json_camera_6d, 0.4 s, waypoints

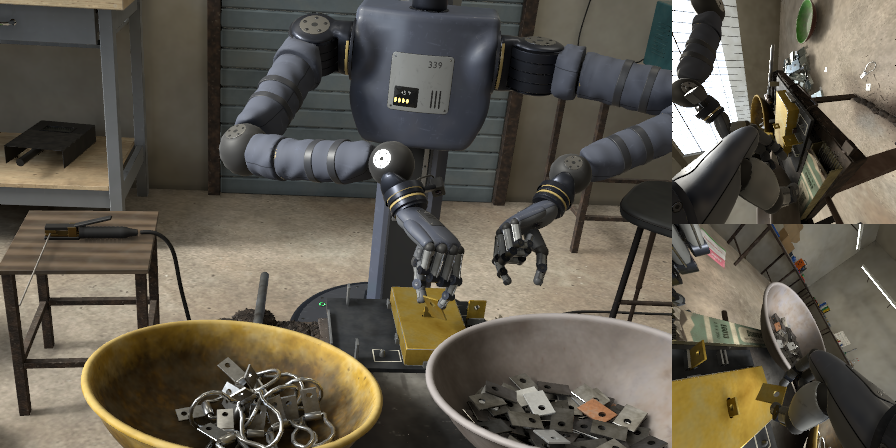R 148 112 1176, -13 99 6, 70 13 -71, 13, tips 15 27 124, 16 66 125, 6 45 63, -10 43 56, -22 42 51. L 314 90 1300, 0 91 -42, 100 3 8, 22, tips 15 -21 124, 15 -73 126, 6 -43 75, -10 -40 66, -22 -39 60. Base. Camera 1296, 6 -91 -42
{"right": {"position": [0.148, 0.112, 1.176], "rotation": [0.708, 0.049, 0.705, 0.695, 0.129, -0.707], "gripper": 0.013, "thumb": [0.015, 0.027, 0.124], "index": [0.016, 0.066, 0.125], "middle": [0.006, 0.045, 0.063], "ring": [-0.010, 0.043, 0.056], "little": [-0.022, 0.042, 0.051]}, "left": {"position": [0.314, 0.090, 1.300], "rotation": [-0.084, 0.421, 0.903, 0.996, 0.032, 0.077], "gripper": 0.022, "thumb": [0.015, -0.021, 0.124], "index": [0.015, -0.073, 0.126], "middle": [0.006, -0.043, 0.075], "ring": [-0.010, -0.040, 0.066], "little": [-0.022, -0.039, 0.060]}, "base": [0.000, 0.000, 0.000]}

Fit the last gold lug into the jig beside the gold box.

{"right": {"position": [0.105, 0.117, 1.161], "rotation": [0.927, -0.065, 0.370, 0.373, 0.266, -0.889], "gripper": 0.000, "thumb": [0.016, 0.041, 0.120], "index": [0.018, 0.052, 0.121], "middle": [0.006, 0.045, 0.062], "ring": [-0.010, 0.043, 0.056], "little": [-0.021, 0.041, 0.052]}, "left": {"position": [0.236, 0.072, 1.275], "rotation": [-0.085, 0.424, 0.902, 0.996, 0.034, 0.078], "gripper": 0.022, "thumb": [0.015, -0.022, 0.124], "index": [0.015, -0.073, 0.125], "middle": [0.006, -0.043, 0.074], "ring": [-0.010, -0.040, 0.066], "little": [-0.021, -0.039, 0.060]}, "base": [0.000, 0.000, 0.000]}
